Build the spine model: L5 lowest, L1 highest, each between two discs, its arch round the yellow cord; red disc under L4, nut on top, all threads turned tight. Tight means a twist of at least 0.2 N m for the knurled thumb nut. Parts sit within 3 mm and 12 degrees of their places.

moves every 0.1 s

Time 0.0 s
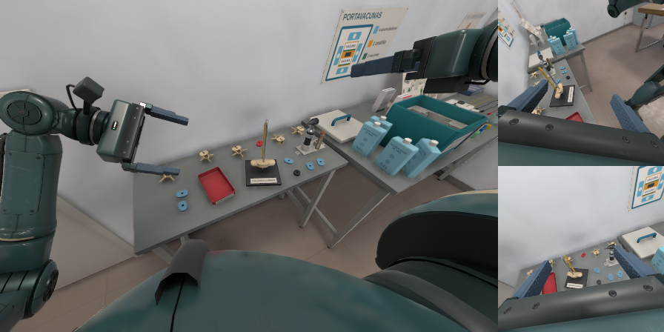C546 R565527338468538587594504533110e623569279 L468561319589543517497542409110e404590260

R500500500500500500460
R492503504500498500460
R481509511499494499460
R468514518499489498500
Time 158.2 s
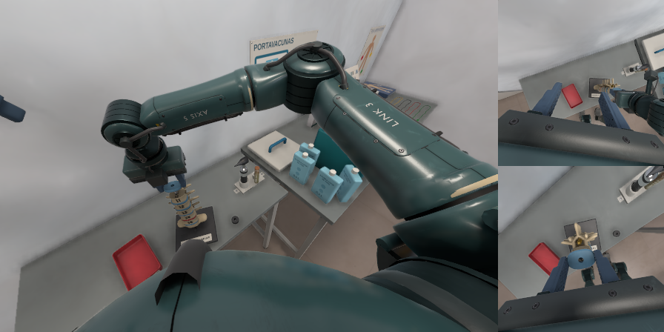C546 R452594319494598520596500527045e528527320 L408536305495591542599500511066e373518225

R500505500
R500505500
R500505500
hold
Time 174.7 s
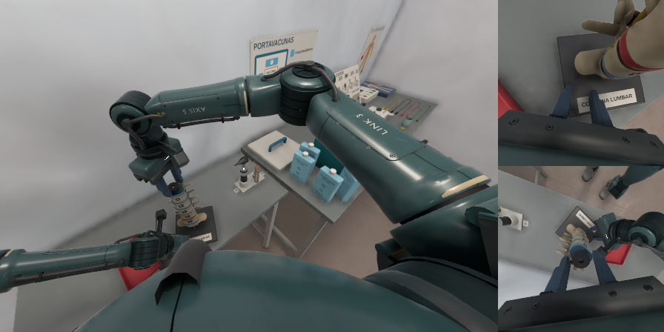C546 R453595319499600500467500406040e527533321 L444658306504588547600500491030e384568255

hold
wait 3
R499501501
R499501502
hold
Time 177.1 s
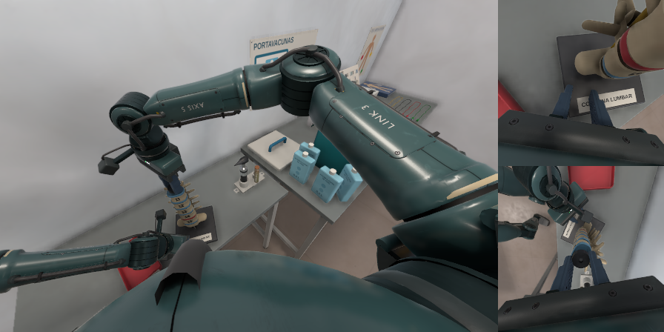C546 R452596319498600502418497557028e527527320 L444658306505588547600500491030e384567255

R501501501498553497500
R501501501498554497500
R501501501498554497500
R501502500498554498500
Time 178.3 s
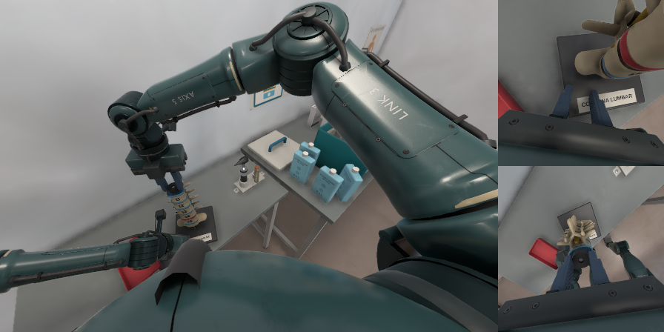C546 R452595320499600500600501501028e523517315 L444658306505588547600500491030e384567255

R501503499499553498500
R501503499499553497500
R501503499499553497500
R501503499498554497500
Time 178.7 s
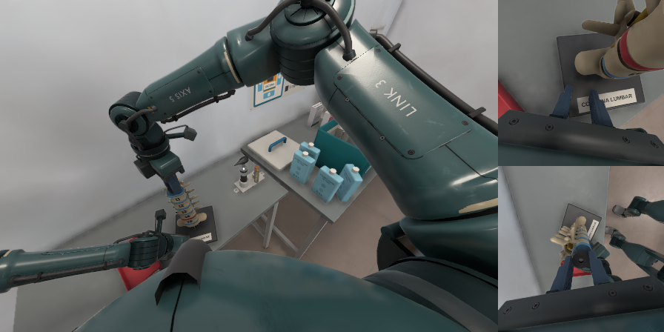C546 R452595320498600501570502429028e522512313 L444658306505588547600500491030e384567255

R501503499498550497500
R501503499498530497500
R500503499497511498500
hold
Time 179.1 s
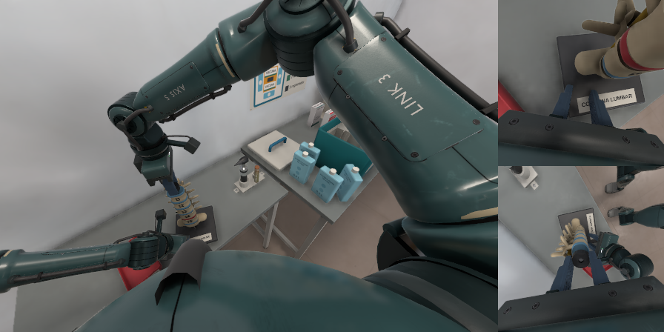C546 R453595320499600502529502404028e520509310 L444658306505588547600500491030e384567255

hold
R500503499497500499512
hold
R500502500498499499500
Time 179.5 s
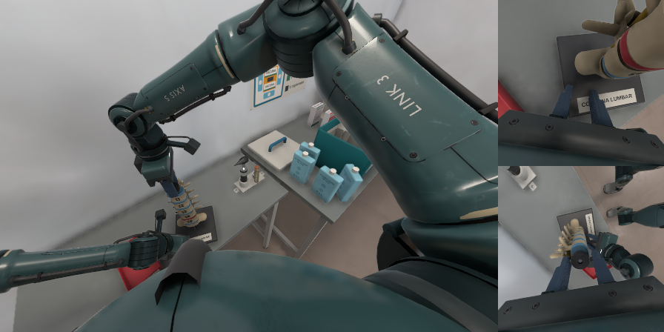C546 R453596319499600501528501404040e520509310 L444658306505588547600500491030e384567255

hold
R499501500499487500500
R499501500499466501500
R500500501499452501500
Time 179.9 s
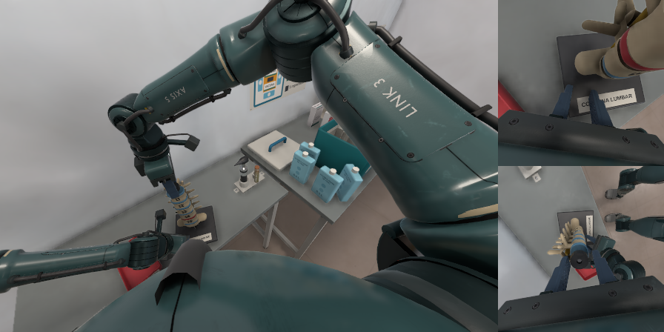C546 R453596319500600500542500409040e521511312 L444658306505588547600500491030e384567255

R500500502500447501500
R499500502500447502500
R500500501499446502500
R500500501500446501500
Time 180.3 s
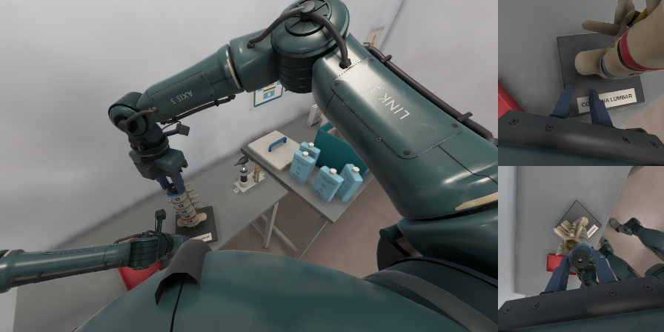C546 R453596319500600500594500466040e523516315 L444658306505588547600499491030e384567255

R500500501500446501500e501506503
R500501501500447501500
R500501502500446501500
R500500502499446501500
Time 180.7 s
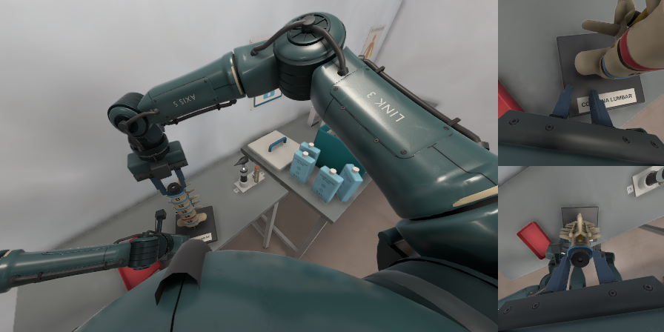C546 R453596319501600500589499545040e524520317 L444658306505588547600500491030e384567255

R499500501499446501500
R499501501500447502500
R500501501500447502500
R500500501499446501500
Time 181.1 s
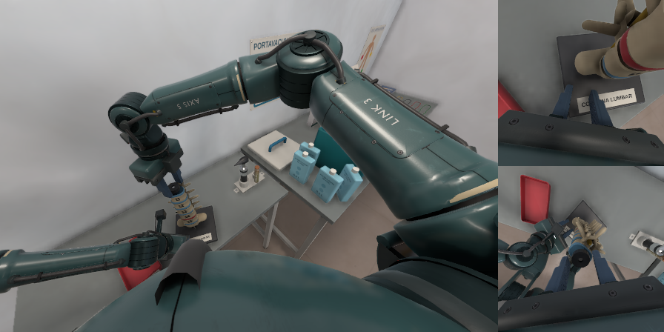C546 R453596319500600501519499598040e525524319 L444658306505588547600500491030e384567255

R499500501499446501500
R499500501500446501500e501504501
R500501501500446501500
R500501501500447501500
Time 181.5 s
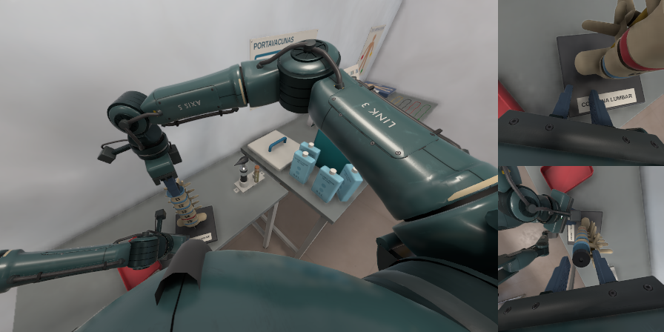C546 R453595319500600501441500581040e526527319 L444658306505588547600500491030e384567255

R500501502499446501500
R500500501499446501500
R499500501500447501500
R500501501500447501500e501503501
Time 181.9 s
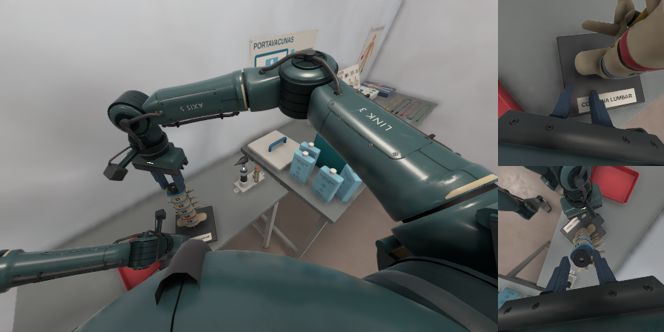C546 R453595319500600501401500513040e526530320 L444658306505588547600500491030e384567255

R500501501499446501500
R499500502499447502500
R499500502500446502500
R500501501500446501500
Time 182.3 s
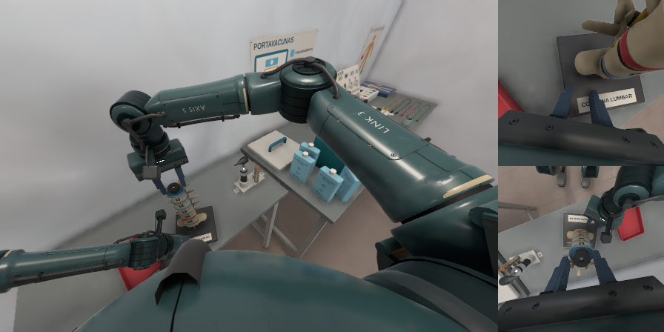C546 R453595319499600500422499437040e527532321 L444658306505588547600500491030e384567255

R500501500500447501500
R500500501500459501500
R500500501500480500500
hold
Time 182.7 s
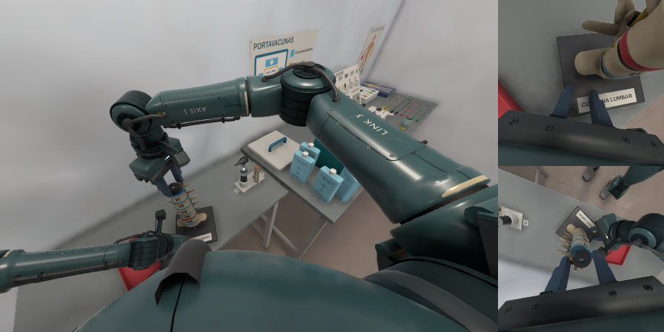C546 R453595319499600500469500405040e527534321 L444658306505588547600500491030e384567255

hold
hold
R500501501500500500482
R500501500
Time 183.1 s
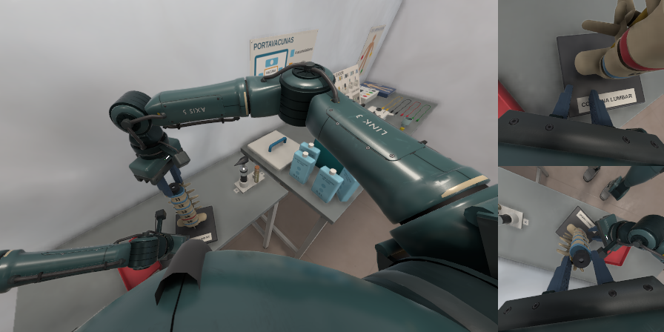C546 R453596319500600500470500405031e527534321 L444658306505588547600500491030e384567255

hold
R500501501500504500500
R500501501500523499500e499495499
R500501501500543499493
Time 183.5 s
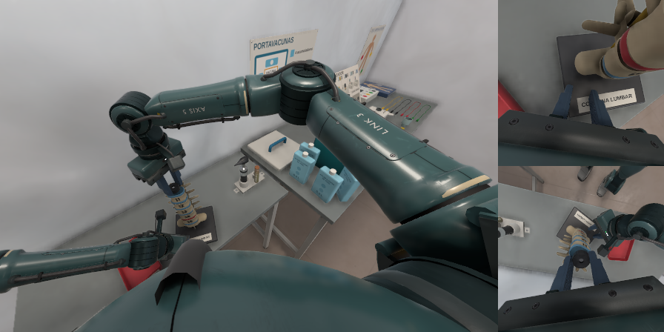C546 R453596319499600500448500414028e527533321 L444659306505588547600500491030e384568255

R500501501500552499500
R500501501500553498504
R500501501500553498500
R500501501500553498500
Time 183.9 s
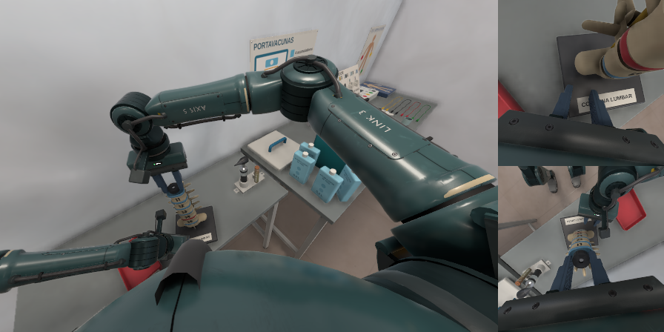C546 R452596319498600501403498477028e527531321 L444659306505588547600500491030e384568255

R501501501499554497500
R501501501499554497500e496492497
R501501501499554497500
R502501501499554496500
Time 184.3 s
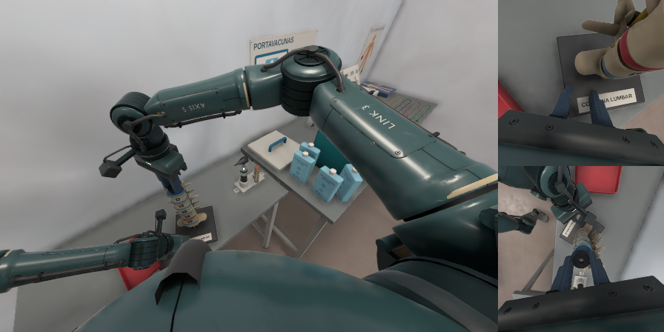C546 R452595319497600502417497555028e527528320 L444658306505588547600500491030e384567255

R502501501498554496500
R502501501498554496500
R502502500498554496500
R503502500497554497500
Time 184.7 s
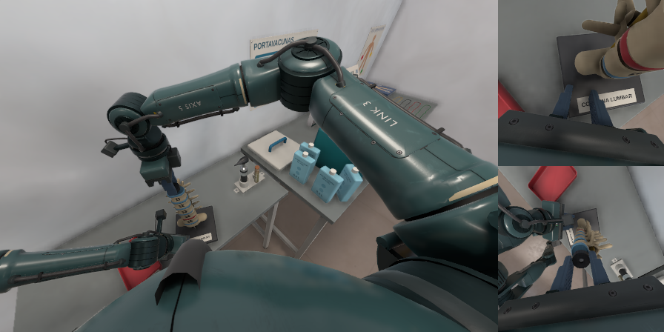C546 R452595319499600503483497598028e526525319 L444658306505588547600499491030e384567255

R503502500497554497500
R503502499497554498500e497493497
R503502499497553498500
R503502498497554498500
